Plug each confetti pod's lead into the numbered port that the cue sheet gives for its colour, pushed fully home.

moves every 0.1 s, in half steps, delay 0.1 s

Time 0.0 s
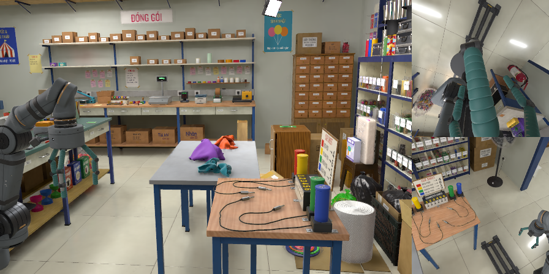C512 R396596514500600499588500452128e350557526

hold
R500498500
R500490500e500490500
R500478500e500476500
R500466500e500466500
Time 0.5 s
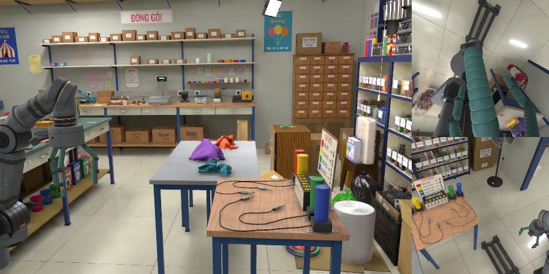C512 R396595514500600499588500452128e350556525

R500458500e502462498
R500452500e502460496
R500446500e498456496
R500448500e496456498
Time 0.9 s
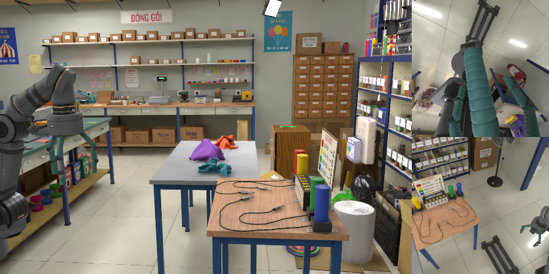C512 R396584514501600499588499452128e350545525

R500454500e500456500
R502454500e500456500
R502454500e500456500
R500454500e500456500
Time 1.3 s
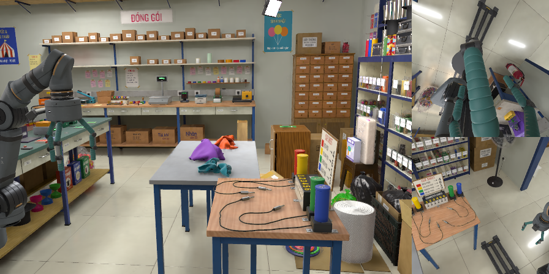C512 R396575514501600499588499453128e350538525

R500454500e500456502
R500452500e498456502
R500454500e498456500
R500452500e498456500
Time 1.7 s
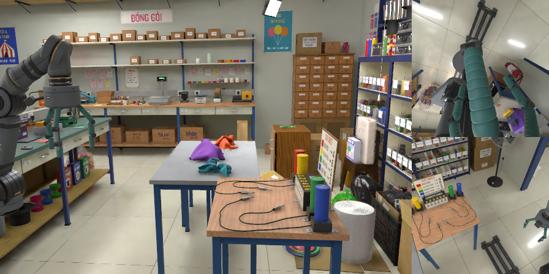C512 R396565514501600499588499452128e350528525

R502452500e498456500
R502452500e500456500
R500454500e500456500
R500456500e500456502
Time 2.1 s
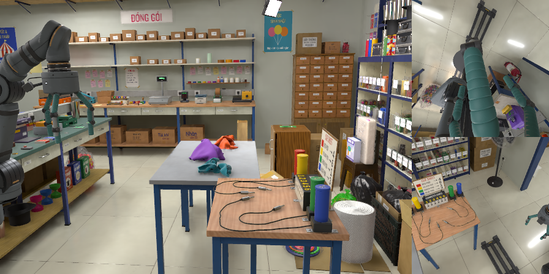C512 R396555514501600499588499452128e350518525

R500456500e500456502
R500460500e502458502
R500468500e498458506
R500480500e498472504
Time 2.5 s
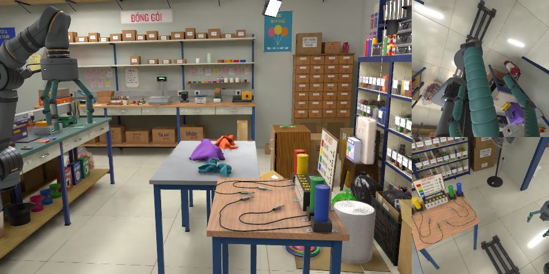C512 R396545514500600500588500453128e350506525

R500490500e498488502
hold
hold
hold
B501498500
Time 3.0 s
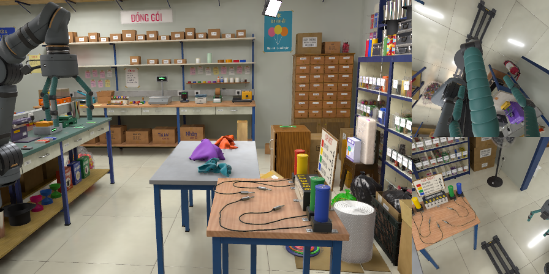C512 R396544514500600499588500452128e349504526

B503493500
B505486500
B508479500
B511473500
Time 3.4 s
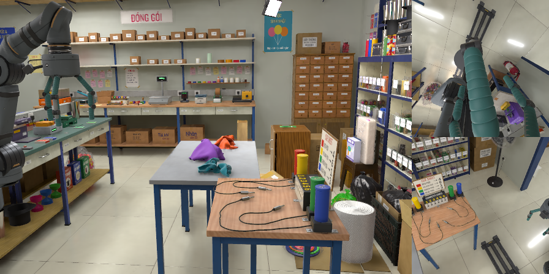C512 R400544514500600499588499452128e355504525

B513468500
B515462500
B517457500
B519453500
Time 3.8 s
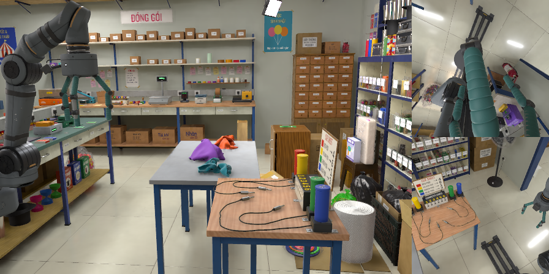C512 R414544512500600499588499452128e367504524

B520449500
B522445500
B523441500
B524438500
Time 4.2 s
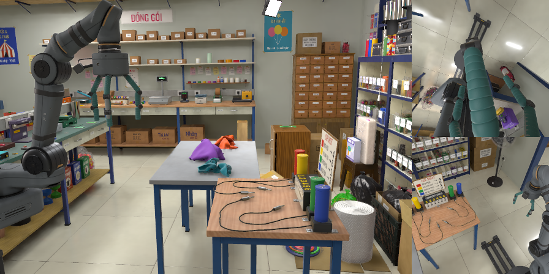C512 R438544510500600499588499452128e391504521

B526437501
B526435501
B526433500
B526433500
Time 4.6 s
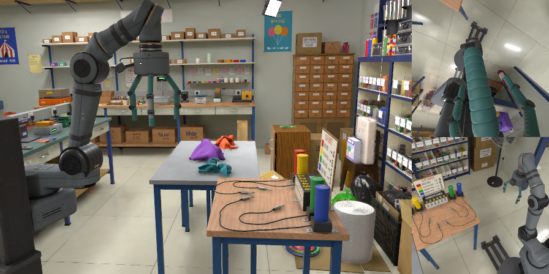C512 R472544506500600499588499453128e429504517

B526434500
B526435500
B525436500
B525437500
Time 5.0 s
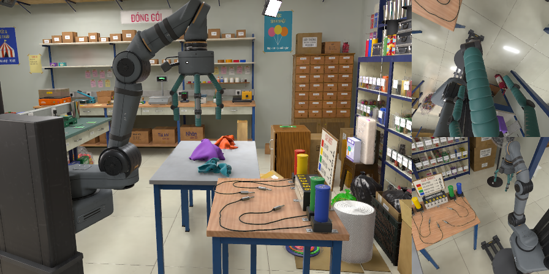C512 R499544503500600499588500453128e452504514

B524440500
B522443500
B521447500
B520451500
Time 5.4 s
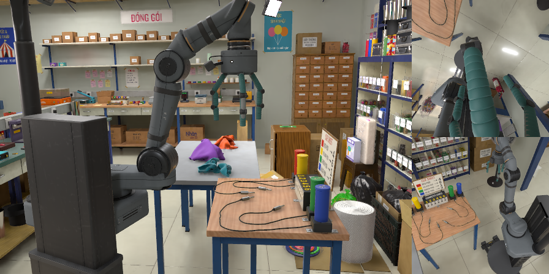C512 R531544499500600499588500453128e487504510

B517455500
B515460500
B514466500
B512472500
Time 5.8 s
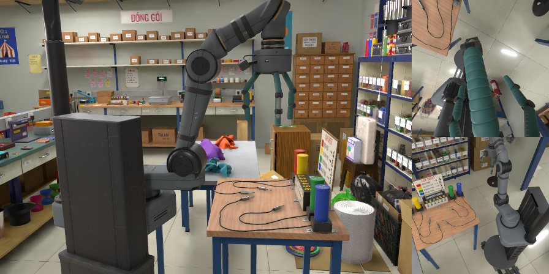C512 R550544497500600499588500453128e503504508

B509477500
B506483500
B503492500
R498498500
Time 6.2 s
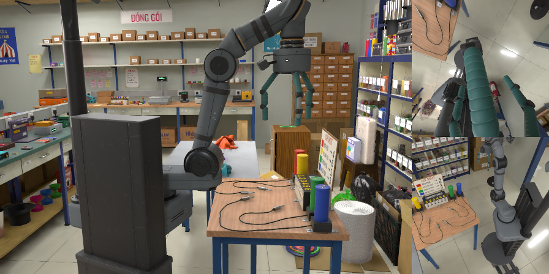C512 R562544496500600499588500453128e514504507

hold
hold
hold
hold
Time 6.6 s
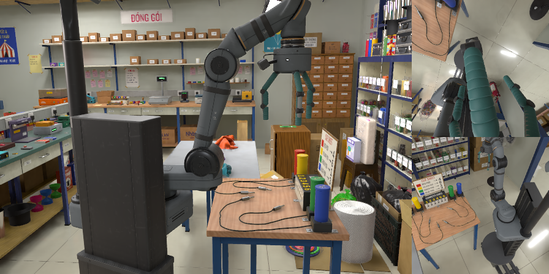C512 R561544496500600499588499453128e514504507

hold
hold
hold
R498506508500498500460
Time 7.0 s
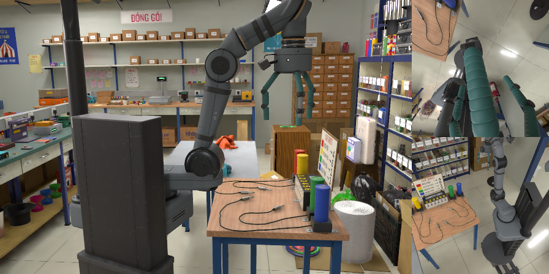C512 R561544496500600499588500453128e514504507

R496514522500494500460
R491526542500490500460
R489538560500484500460
R487548576500480500460
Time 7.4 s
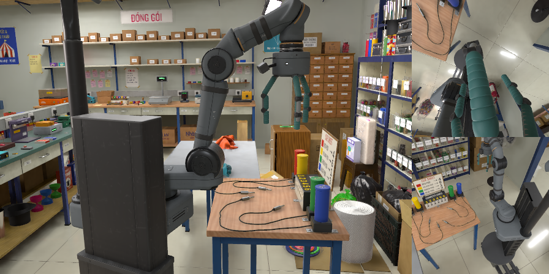C512 R560547501500600500590500457114e511504511

R485554584500476500460
R485556586500474500460
R485556586500474500460
R485556586500472498460
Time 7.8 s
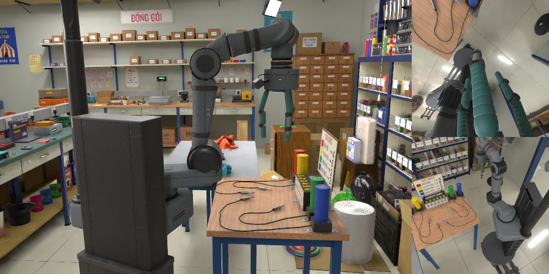C512 R557559518500600500596500473078e501503521

R485554586500472498500
R485554586500472500500
R487556586502470500500
R487556586502470500500
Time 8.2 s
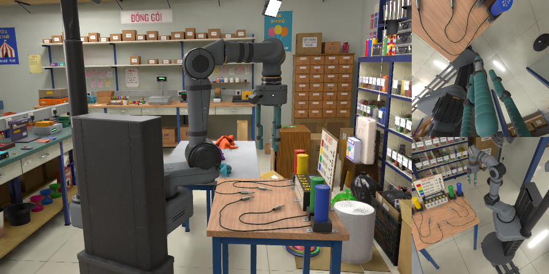C512 R554571538500600499600500494042e496503528

R485556586502470500500
R485556586502470498500
R487556586502470498500
R487556586502470500500
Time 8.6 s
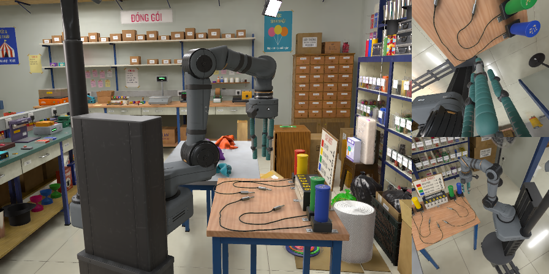C512 R551584557500600499599500517038e497503535

R487558584500470500500
R487558584500470500500
R487558586502470498500
R487560584504470498500
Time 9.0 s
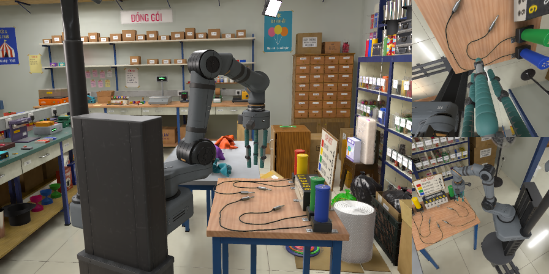C512 R548597576499600499592501538038e502504545

R489560582502470500500
R489560582502472500500
R489564584502474498500
R489564582502474498500
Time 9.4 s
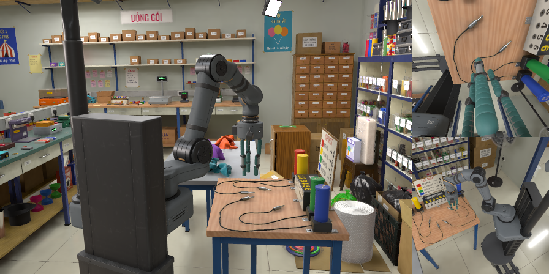C512 R544613597499600499580501560038e509509564

R489564578502474500500
R493558566502478500500
R495548550502484498500
R500532532504490498500
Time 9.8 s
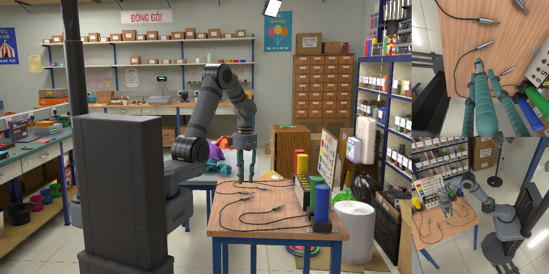C512 R542626612499600499569501572038e513517578

R500518518502494500500
R502508508502496500500
hold
hold
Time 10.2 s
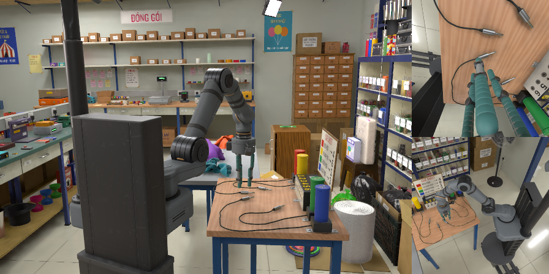C512 R541630616500600500566500575038e514518580

hold
hold
R502508500
R502516502
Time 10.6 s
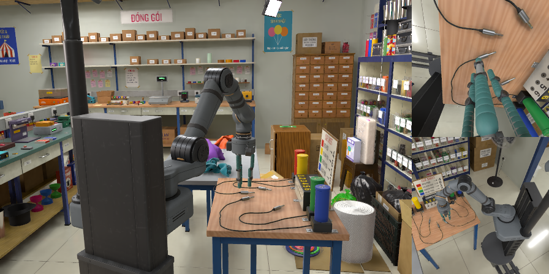C512 R541630616500600500566500575038e514518580

R504530502
R506542504
R506548504
R504548504500502498500
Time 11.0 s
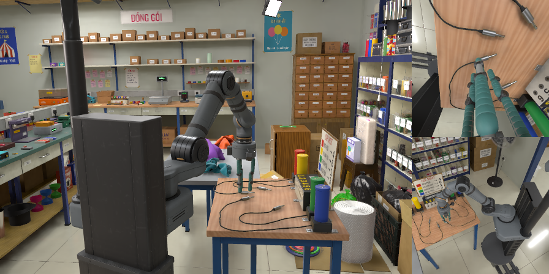C512 R542636616500600500565500576038e516521583

R502540502
R500532500500500500492
R500522500
R500512500
